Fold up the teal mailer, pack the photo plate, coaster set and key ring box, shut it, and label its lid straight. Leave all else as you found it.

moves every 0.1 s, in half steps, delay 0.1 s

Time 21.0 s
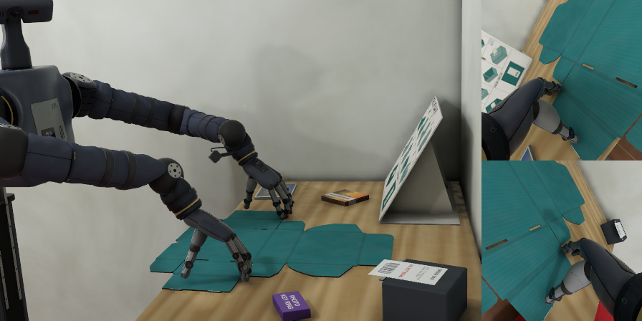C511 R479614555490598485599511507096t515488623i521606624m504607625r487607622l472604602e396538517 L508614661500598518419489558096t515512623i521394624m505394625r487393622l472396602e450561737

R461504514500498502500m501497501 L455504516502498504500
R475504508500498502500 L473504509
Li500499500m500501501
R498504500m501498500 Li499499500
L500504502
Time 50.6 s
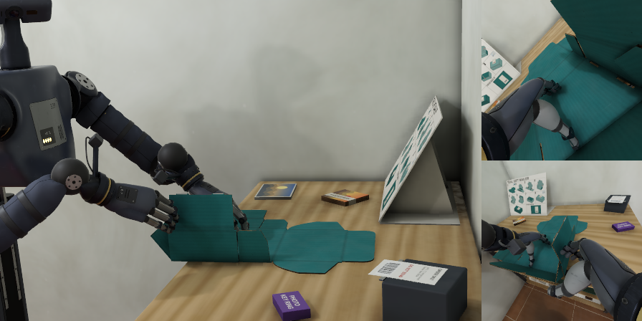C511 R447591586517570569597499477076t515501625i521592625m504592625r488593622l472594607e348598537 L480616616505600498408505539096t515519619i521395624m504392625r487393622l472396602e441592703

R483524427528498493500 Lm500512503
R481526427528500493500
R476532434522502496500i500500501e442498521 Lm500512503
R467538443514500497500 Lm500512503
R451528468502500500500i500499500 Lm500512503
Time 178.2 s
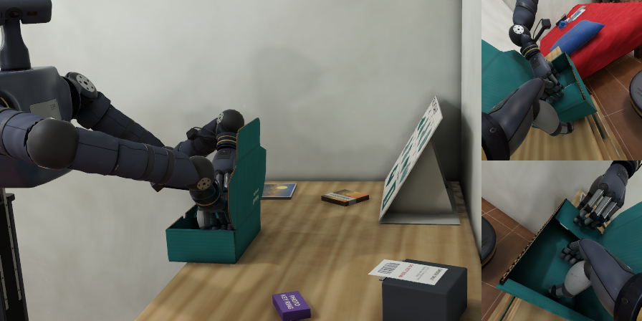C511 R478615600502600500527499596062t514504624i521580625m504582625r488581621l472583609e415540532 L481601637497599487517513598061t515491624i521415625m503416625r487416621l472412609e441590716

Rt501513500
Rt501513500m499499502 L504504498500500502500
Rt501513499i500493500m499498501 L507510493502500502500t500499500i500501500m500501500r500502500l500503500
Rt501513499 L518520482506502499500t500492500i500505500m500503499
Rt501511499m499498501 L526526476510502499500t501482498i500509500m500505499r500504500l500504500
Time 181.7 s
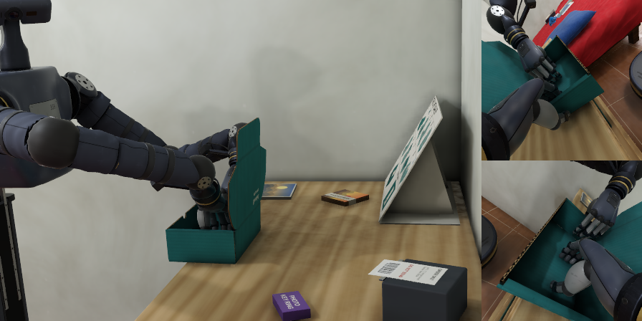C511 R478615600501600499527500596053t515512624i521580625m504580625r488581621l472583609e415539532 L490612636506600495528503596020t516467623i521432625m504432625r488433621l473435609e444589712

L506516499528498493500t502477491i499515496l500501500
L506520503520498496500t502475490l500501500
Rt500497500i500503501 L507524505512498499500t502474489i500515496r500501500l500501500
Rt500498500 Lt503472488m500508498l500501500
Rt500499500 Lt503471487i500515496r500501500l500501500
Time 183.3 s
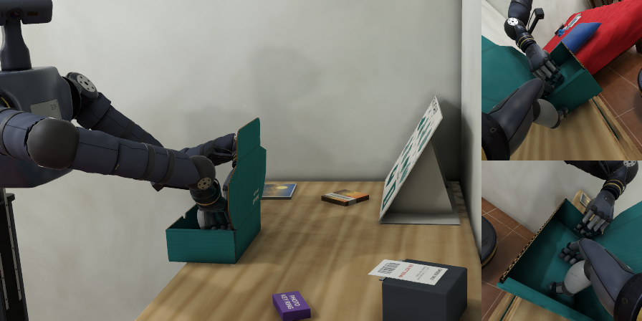C511 R478615600501600500527499596054t515511625i521580626m505580626r488581621l472583609e415540532 L491612637501597477528522594004t515459621i520441624m504440623r487438621l473437609e441591715

Ri499502500m499501500 L503494494498500500500t505469483m501509497
R493538495i499502500 L503494494i500518493l500503499
Ri499502500
hold
hold
Rt501504500e496534502
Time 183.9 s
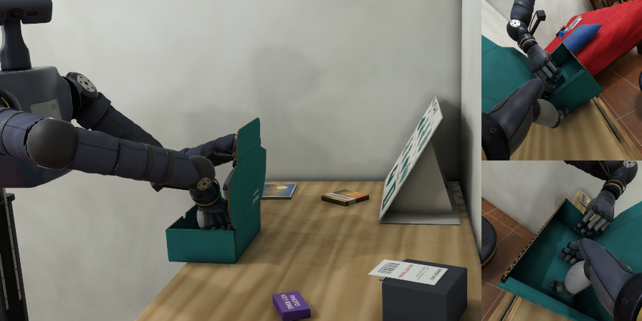C511 R478615600501600500527499596052t514514624i521581625m504581625r488581621l472583609e415540532 L491612637500597477528522593003t516460622i521442625m505441624r487440621l473438609e441591714

R498536496e490556501 L504496496
Re490558503
Rt501504501e488558503
Re486562505
Rt501503501e487564509 Lt504468482m500509496l501502500
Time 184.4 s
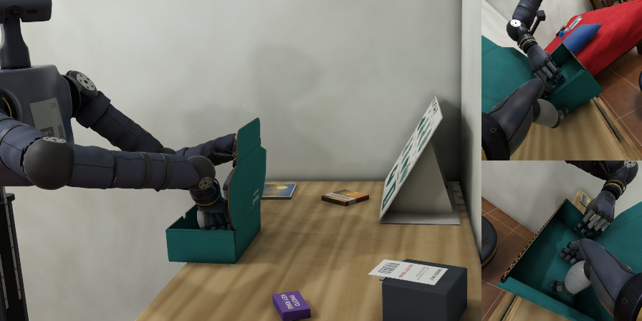C511 R478615600501600500526500596052t514514624i521581625m504581625r488581621l472583609e412549531 L491612637501597477528522593003t516460622i521442625m505441624r487440621l473438609e440590714

Re485564511
Rt501503500i500501500e483564514
Re484564518
Rt501502500e484560518
Ri500501501m500500501
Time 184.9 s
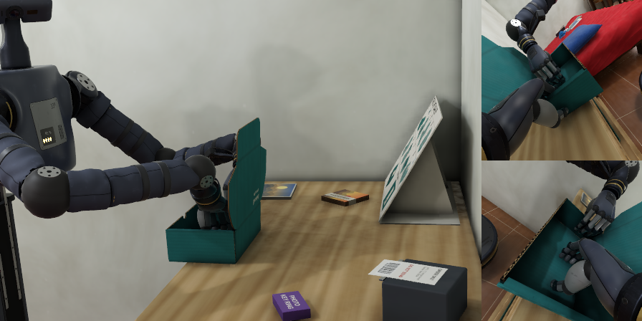C511 R478615600501600499526501596052t515514625i521581625m504581625r488581621l472583609e408563533 L491612637501597477528522593003t516460622i521442625m504441624r487440621l473438609e440590714

hold
hold
R496522496 L501496494512498497500
R496508498498500502500 L501498492524498494500
R498492500498500500500t501501499 L501500490529496491500
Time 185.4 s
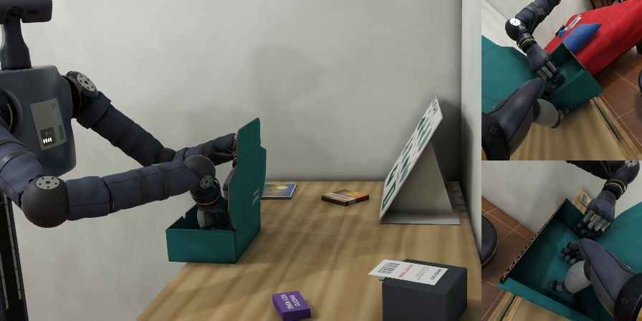C511 R478615600501600499527500596051t515514625i521580626m504580625r488581621l472583609e407567534 L491612637501598480528519594003t516460622i521442625m504441624r487440621l473438609e441590714

R498476502498502500500t500499499i501500500m500499500r500499500l500499500 L497502490531496491500
R502450502500512498500 L495504494531498491500
R504434498500524500500i500498499m500498499r500498500l500499500 L498504496528498493500
R504426496500532502500r500499500l500499500 L506506495518498496500t505468482m500510495l499501500
R502426498502538500500r500498500l500498500 L516506495
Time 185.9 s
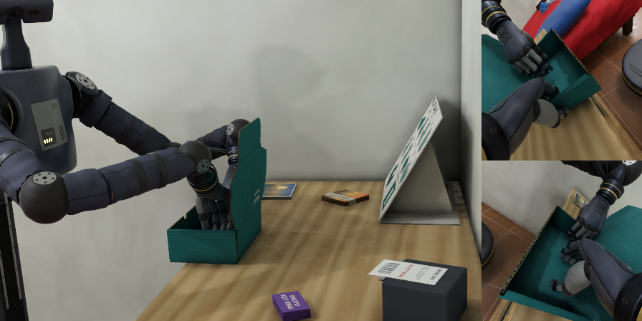C511 R478605599501600499535500594050t515515624i521580626m504579625r488580621l472582609e407563532 L491612636509599507526491596004t516461622i521442625m504442624r487441620l474440609e446585710

R501436508504544498500t500505500i500498500m500499500 L522506496504500500500
R496452522504550496500t500503500i500497500m500498500r500498500l500498500 L522506496
R489472535505556493500t500508500i500496500 L524506494t505466481i499516493m501508496l500502500
R486484545507562491500t500501500m500497500r500497500l500498500 L524506494
R484486550507566491500t500506500i500497500m500498500 L524506496502498498500
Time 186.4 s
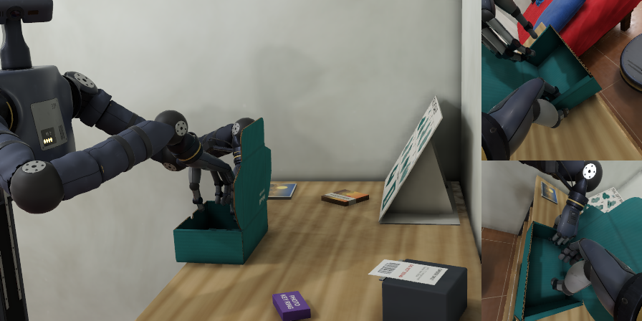C511 R477590603504600501572496570043t515519624i521576625m504577625r488578621l472579609e405558528 L496612635509599511526487596004t516461622i521443624m504442623r487441620l473441609e449582706

R486488549507564489500t499500500m500497500r500497500l500497500 L522508496
R493494551507558489500t500504500i500498500m500499500 L514506497
R497500553505550489500t500499500m500498500r500498500l500498500 Ll500502500
R501506554503542488500t500503500i500498500m500499500
R505512554501538488500t500499500m500498500r500498500l500498500
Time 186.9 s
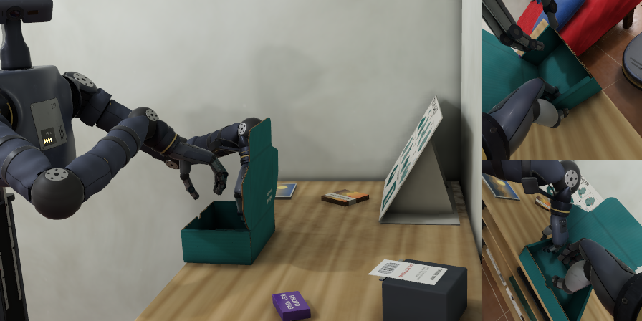C511 R474588617515599503597484521036t515523624i521573625m504574625r488574621l472576609e413564538 L499612634510599511526487596004t516461622i521443624m504442623r487441620l473443609e451581704

R507514554499536488500t500504500i500498500m500499500
R507514554499534488500t500500501m500498500r500498500l500498500e538516581
R507514554499532488500t500505499i500498500m500499500e532512581
R509516549499530490500t500499500i500499500m500498500l500498500e525514580
R512524539499524492500e516516567
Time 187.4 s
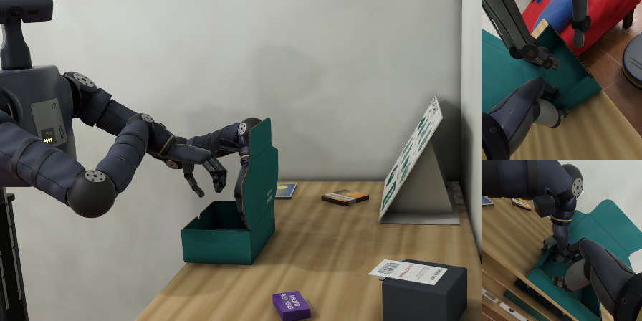C511 R476590632527596496595473488031t515525624i521570625m504571625r488571621l472574609e423570559 L499612634510599511526487596004t516461622i521443624m504442623r487441620l473443609e451580704

R517528527499518494500e508514547
R511520513500510498500
R504508504
hold
hold
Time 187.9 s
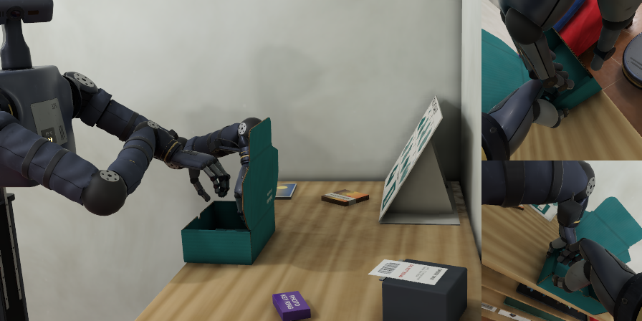C511 R479595638530595492592469475031t515524624i521570625m504570625r488571621l472572609e425573570 L499612634510599511526487596004t516461622i521443624m504442623r487441620l473443609e451581704

Li499515494m500508497
hold
R504502498
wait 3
R502508496
R504514496
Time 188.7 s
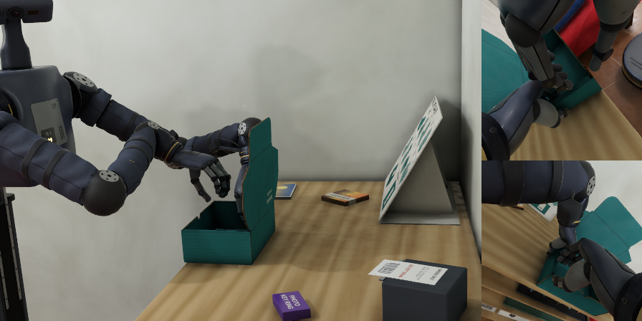C511 R479595638530595492592469475031t515524624i521570625m504570625r488571621l472572609e425573570 L499612634510599511526487596004t516461622i521443624m503442623r487441620l473443609e451581704

R504516496
R502518498
R502518500
R502518500 Lr500500501l501501499
R502524500
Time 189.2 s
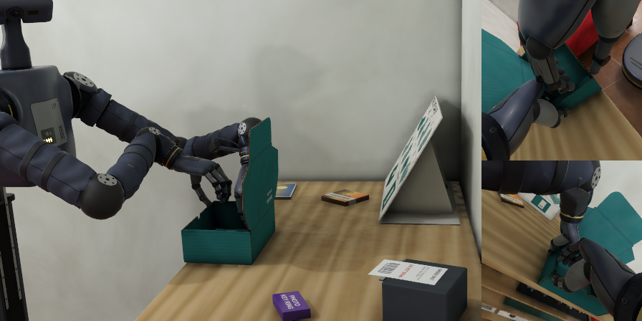C511 R479599637530595492591468475031t515524624i521569625m504570625r488571621l472572609e424575569 L499612634510599511526487596004t516461622i520443624m503442623r487441620l472443609e451581704

R502530498t500503499
R502536498t500507499i500497500m500499500 Lr501502499
R502540498t501511498i500495500m500498500
R504542498t501512497i500493499m500497499r500495500l501495500
Rt501509498i501493500
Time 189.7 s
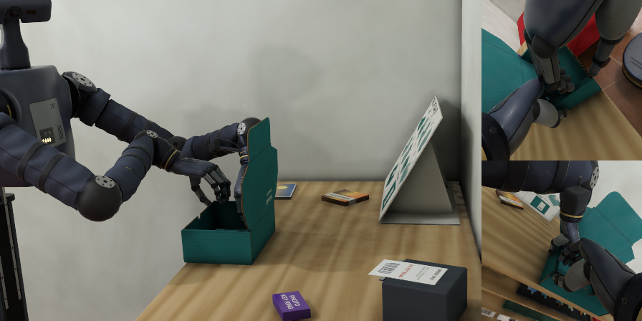C511 R479599637534594492590465475027t515528624i520571624m504569625r488571621l472572609e423576569 L499612634511599511525486596004t515461622i520442624m503442624r488441621l473443609e451581704

Rt501505499i501493500m500499500r500495500 L504506500
Rt501503500i501494501
Rt500502500m500501501 Lt505469484i500514495r500501500l500501500
R506542495t500501500i501495501l500499500 Lt505473486i500512495m501507497
R506544495t501500500r500499500 Lt504477490i500509497m501506498r499500500
Rt500499500l500499500 Lt503484494i500505499m501504499
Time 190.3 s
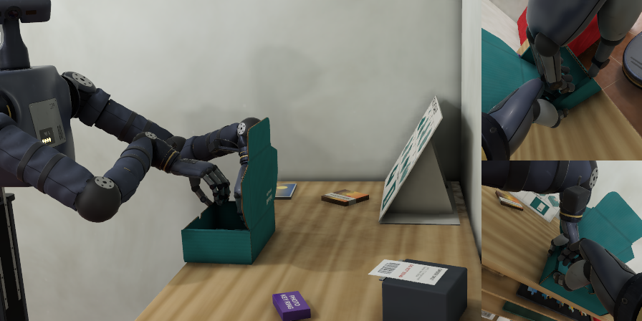C511 R479600637535593492590464474025t515529624i520572625m504568625r488565621l473567609e423576569 L499612634511599511525486596004t515461622i521442625m503442624r488441621l473443609e451581704

R508544495t500498500i501496500 Lt502490496i500503499m500502499r500499500
L504504500t501496499i500501500m500501500r501500500l500501500
Ri500496501 Lt500500499i500500499m500500499r501500500l500499500
R505544493t500498500i500497501m500502500r500506500l500506500 Lt500501500i500498500m500498500r500498500l500497500
Rt500499500i500496501m500501500 Lt500501500i500497500m500497500l500496500
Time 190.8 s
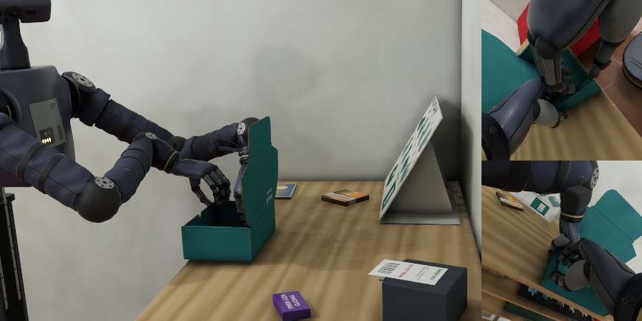C511 R479600638535593493590464475028t515527624i521572624m504568625r488564621l473566609e423576569 L499612634511599512525486596008t515464623i521441625m504441624r488440621l473443609e451581704

Rt500497500i500497501m500502500 Li500498500
Rm500501500 Lt501500499m500499500
Rt500498501i500496502 Li500501500m500501500
hold
Ri501495502
Ri501494501 L508504497m500501500
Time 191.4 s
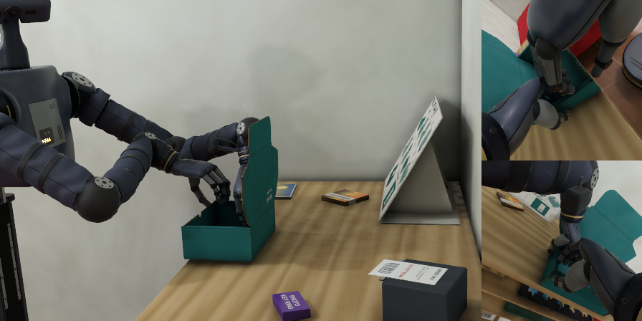C511 R479600638536593493590464475032t515524624i521573625m504570625r488570621l473572609e422576569 L499611634511599511525486596011t515465622i521439625m504439624r488438621l473439609e451581704

L510506497
Ri500493500 L510508497
L510508497t500499499
Ri499493500 Lt500498499
Ri499492500 Lt500497499
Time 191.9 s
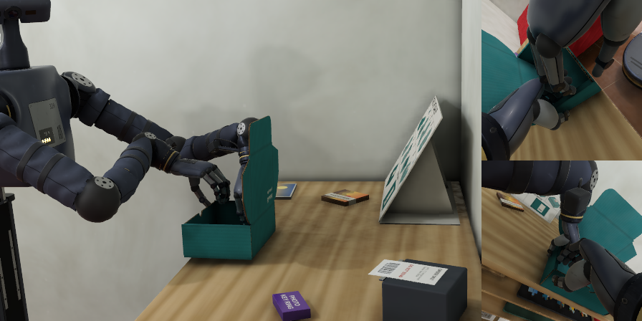C511 R479599638536593493590464475032t515524625i522572626m504570625r488570621l473572609e422576569 L499612634511599511525486596011t515466622i521440625m504440624r488438621l473439609e451581704

hold
Rr500501500 Lt500496499
R505540491497502512500i500492499 Lt500495498
R503530494497502510500t500499500m500501500l500501500e500500498
R504522496499500508500 Lt500495498
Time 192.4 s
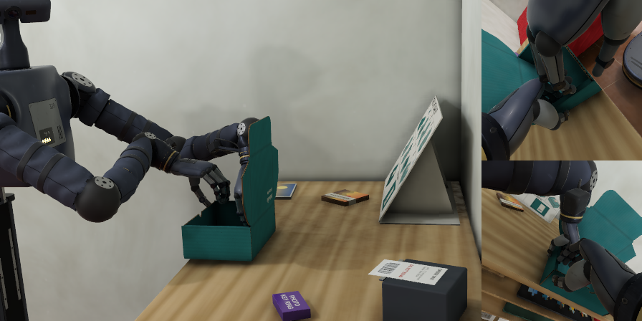C511 R479599638536593493589463475032t515524625i521572626m504570625r488571621l473572609e422576569 L499612634511599511525486596010t516465622i521440625m504440624r488438621l473439609e451581703

R504512500501500506500r500501500 Lt500498499i500497500m500497501r500498500l500498500
R500500498 Lt499502502i499500500m500499501r500505500l500502500
R496488496l500501500 Lt500500501i500503499m500501500
R491470487501500514500 Lt500500501i500503500m500501500r500504500l500501500
R483452471502500522500i500503500 L498498500t500503501i500498500m500498500r500497500l500496500
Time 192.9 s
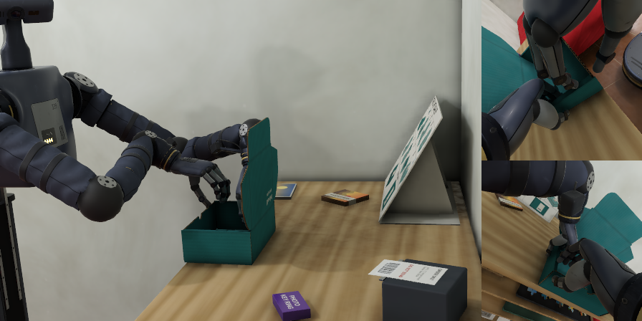C511 R479598637535594493590465474030t515523625i521565625m504571625r488572621l473573609e423575569 L500612633510599511525486596011t516465622i521440625m504439625r488441621l473440609e451581703

R479458442500490522500i500506500e493474444 Lt499508502i500492501m500493501r500495500l500492500
R480474411500478518500i500506500e471478398 L500498500t499505502i500495501m500497501r500494500
R480482391501472514500e446480374 L500498498t500508501i500492501m500493500r500490500l500491500
R478486388503470514500e432476374 L500498496t500506500i500495500
R478486390501470514500
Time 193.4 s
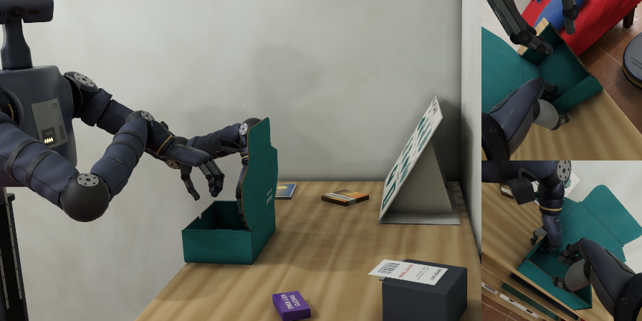C511 R473589619519598496597481487033t515523625i521571625m504571625r488572621l473574609e418570549 L500612633510599511525486596024t515472625i521434626m504434626r488434621l473432609e451580703

R478484392501470512500
R485488425501478508500
R493496469
hold
hold
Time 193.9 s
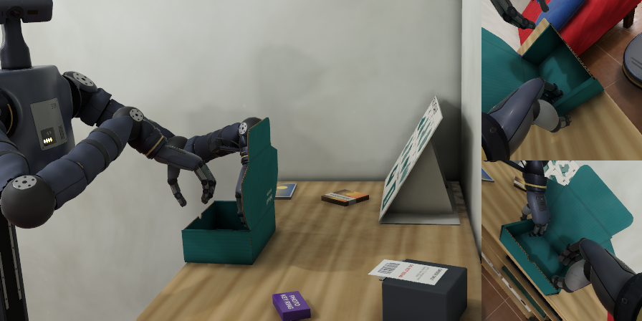C511 R468586597511599501599489508033t515523625i521571625m504571625r488572621l473574609e401564527 L500611633510599512525486596032t515477624i521430625m504429625r488429621l473428609e451580703

hold
hold
hold
L496498500
L492496503
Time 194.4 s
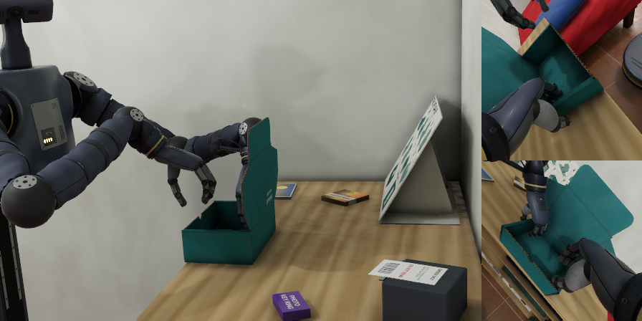C511 R469586597511599500599489508033t515523625i521571625m504571625r488572621l473574609e401564527 L500612633510599511525486596032t515477624i521430625m504429625r488429621l473428609e451580703

R498502500
hold
hold
hold
R503500488506516499500 L498466500i500499500l500499500
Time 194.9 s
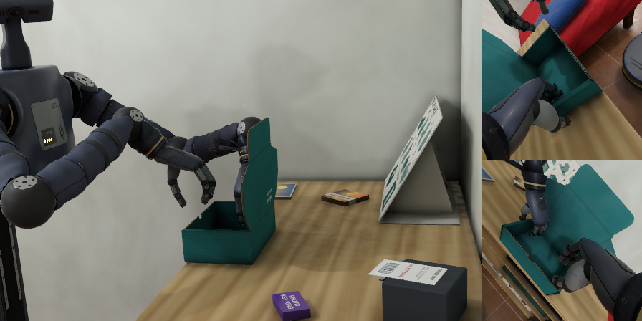C511 R468587597511599500599489508033t515523625i521571625m504571625r488572621l473574609e401564527 L499611633510599511525486596032t515477624i521430625m504429625r488429621l473428609e451581704

R506498473512534497500 L496432500t500501500m500499500r500499500
R505498467512540495500 L494418501
R505500467512540495500 L494426503500496500500
R505500469512540495500 L499452508494472503500
R505500469512540497500e498506502 L501480512486448503500
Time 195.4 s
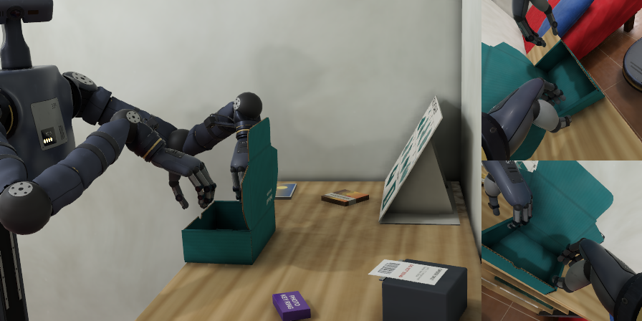C511 R470586590515599507596487475033t515523625i521571625m504571625r488572621l473574609e399567527 L498594634510599511522487597034t515478624i521429625m504429625r488428621l473427609e454575704

R505500471512538497500 L501494514484438503500e471538529
R507500469512538495500 L501494516484436503500
R505500469512540495500 L499494514484434505500
R505500469512540497500 L499494514484434505500
R505500471510540497500 L499492514484436503500
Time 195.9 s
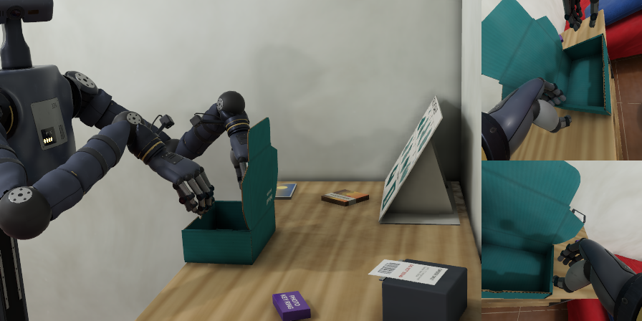C511 R472586582522597511580489441033t515523625i521571625m504571625r488572621l473574609e398569528 L498592637502600500463501593034t515478624i521429625m504429625r488428621l473427609e447583711

R505500471510540497500 L499494516484436503500
R505500469512540495500 L499494516484434503500
R505500469512538495500 L499494514484434505500
R505500469512538495500e507506509 L497494512484436505500
R505500471512536495500e507504507 L497494512486436503500
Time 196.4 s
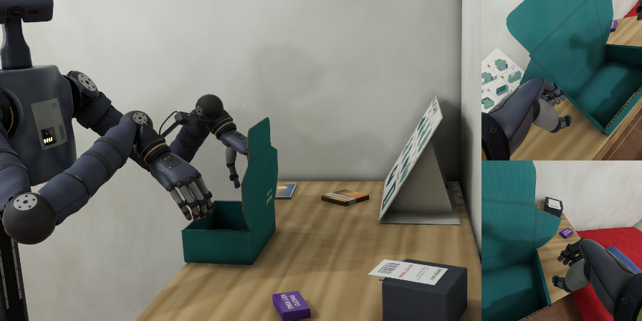C511 R474586574531594512552494415033t515523625i521571625m504571625r488572621l473574609e399573531 L498590641503599486416510553034t515478624i521429625m504429625r488428621l473427609e439592714

R509494471511524493500 L499494514486436503500
R511488471513508491500 L497494514484436505500
R511486471513496489500 L497494512484434505500
R511484471513488487500i500499500r500499500l500499500 L497494512486434505500
R513478469513478485500 L497494512486436505500
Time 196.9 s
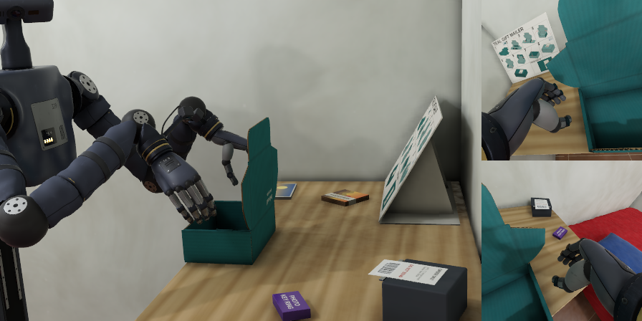C511 R477583566540590520541502409033t515523625i521571625m504571625r488572621l473574609e396574529 L498588644511596475401510493034t515478624i521429625m504429625r488428621l473427609e434598706

R515476470514470483500t500501500m500499500 L497494512486436503500e503498466
R515474470514466481500 L495494511486436503500e509492469
R516474472512464481500t500502500m501500500l500499500 L499492512484442503500m500501500r500501500e504496459
R518474472512464481500t500501500m500499500 L513484515480472502500e503498488
R519474470514466481500i500499500r500499500 L528474520476508496500t500499500m501500500l500501500e507494537
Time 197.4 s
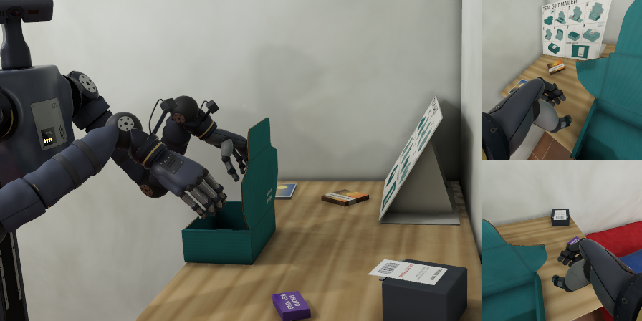C511 R481577559544579543566503425031t515524625i521570625m504570625r488571621l473572609e381570519 L498586648524592470419501441034t515478624i521429625m504429625r488428621l473427609e434599696

R520478478512468483500 L541466526469536491500i500501500m500501500e504496564
R519484486511470487500 L547462528467552489500m501500500r500501500e494500565
R519488490511474491500 L549460526467558487500t501495499i500503499m500501499e493496557
R519490490509476491500 L546460522466556485500t501500500i500501500m500499500r500501500l499501500
R521494492509476493500 L543468514471550489500t500496499i500502500m500501500
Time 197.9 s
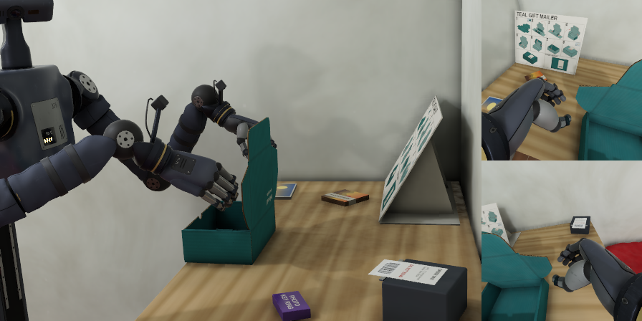C511 R487571555538568563585502447030t515524625i521569625m504569625r488570621l473572609e374567515 L509576653513577438403497476029t515475624i521431625m504430625r488430621l473428609e434597708

R522496496510478495500m500499500r500499500l500499500 L538476502475544492500t500501501i500500501r500501500l500501500
R522496500508480495500 L533486493480540496500t500496500i500502500m500501500
R520496500508480495500t500502499m500501500 L531492487484536499500t500501500i500501500m500501500r500501500
R520498500508480495500t500501500i500499500m500500501 L529494483484534501500t500501500i500500499
R520498498508480497500m500499500 L527494483486532501500i500499500
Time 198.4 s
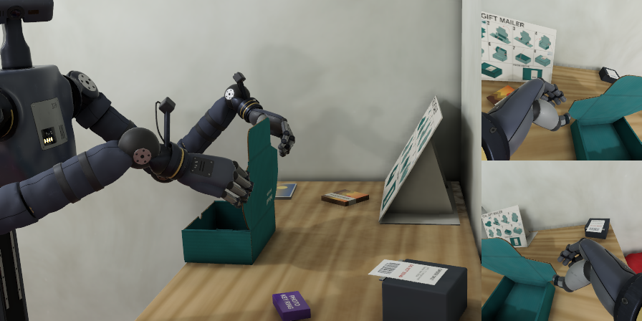C511 R492570555527561575594501466028t515526624i521569625m504569625r488569621l472571609e380568518 L518570652488563423401499515027t515473624i521432625m504431625r488431621l473429609e439592712

R512498499504488498500m500499500 L517496490492520501500
hold
R496498500500500500500
hold
R500500504t500501500r500499500l500498500 L498502496t500499500i500502500m500502500r500502500l500502500
